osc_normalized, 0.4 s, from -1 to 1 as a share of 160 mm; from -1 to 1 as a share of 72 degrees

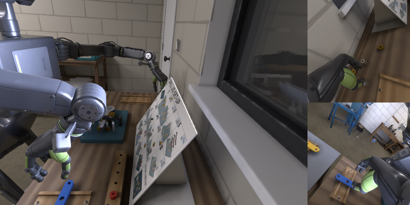R 440 -340 125, -1 0 -100, -97 -26 1, 37, tips 15 21 125, 24 73 125, 7 73 125, -10 40 66, -21 39 59. L 565 413 85, -1 0 -100, -86 50 1, 30, tips 15 -24 125, 24 -69 126, 6 -70 126, -10 -40 66, -22 -39 60. Base. Camera 730 -585 478, -17 89 -43, 98 21 6

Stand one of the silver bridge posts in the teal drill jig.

[-0.001, 0.003, 0.001, 0.000, 0.000, 0.000, 0.23, 0.000, 0.000, 0.000, 0.000, 0.000, 0.000, 0.000, 0.000, 0.000, 0.000, 0.000, 0.000, 0.000, 0.000, 0.000, -0.020, 0.134, -0.084, -0.002, -0.002, 0.006, 0.36, 0.000, 0.000, 0.000, 0.000, 0.000, 0.000, 0.000, 0.000, 0.000, 0.000, 0.000, 0.000, 0.000, 0.000, 0.000, 0.000, 0.000, 0.000]
